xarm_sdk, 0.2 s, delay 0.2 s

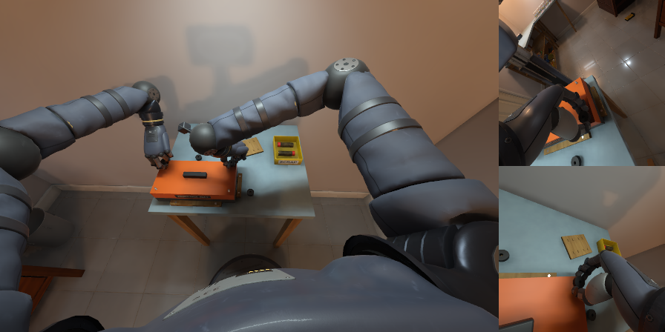R 479 -41 84, -5 6 -100, 68 -73 -7, 20, tips 17 29 125, 24 63 126, 7 64 126, -10 42 56, -22 42 51. L 543 196 84, 8 -1 -100, 98 -16 8, 20, tips 14 -28 124, 24 -62 125, 6 -63 125, -10 -43 56, -22 -41 51. Base. Head -14 55. Camera 120 -18 564, 56 -14 -82, -24 -97 0
right.set_servo_cartesian([478.8, -40.9, 84.0, -175.8, -0.2, 42.9])
right.set_gripper_position(173)
right.move_thumb(17.0, 29.0, 124.8)
right.move_index(23.7, 63.2, 125.6)
right.move_middle(6.5, 63.8, 126.1)
right.move_ring(-10.3, 42.5, 56.2)
right.move_little(-22.2, 42.0, 51.2)
left.set_servo_cartesian([543.4, 195.7, 84.1, 175.5, 0.0, 80.8])
left.set_gripper_position(176)
left.move_thumb(13.8, -27.6, 123.8)
left.move_index(23.6, -61.8, 125.4)
left.move_middle(6.4, -63.1, 125.3)
left.move_ring(-10.1, -43.3, 55.8)
left.move_little(-21.8, -41.5, 51.0)
base.move(0.0, 0.0, 0.0)
head.move(-13.9, 54.9)

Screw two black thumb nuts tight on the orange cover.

right.set_servo_cartesian([479.0, -41.2, 83.7, -175.4, 0.0, 76.5])
right.set_gripper_position(310)
right.move_thumb(15.8, 21.1, 124.8)
right.move_index(23.6, 71.5, 125.6)
right.move_middle(6.5, 71.7, 125.6)
right.move_ring(-10.3, 41.1, 59.2)
right.move_little(-21.6, 40.0, 53.2)
left.set_servo_cartesian([543.3, 196.2, 83.8, 175.4, -0.1, 114.1])
left.set_gripper_position(301)
left.move_thumb(14.8, -21.7, 123.8)
left.move_index(23.6, -70.2, 125.3)
left.move_middle(6.5, -71.9, 125.4)
left.move_ring(-10.2, -40.8, 58.8)
left.move_little(-21.3, -39.5, 52.9)
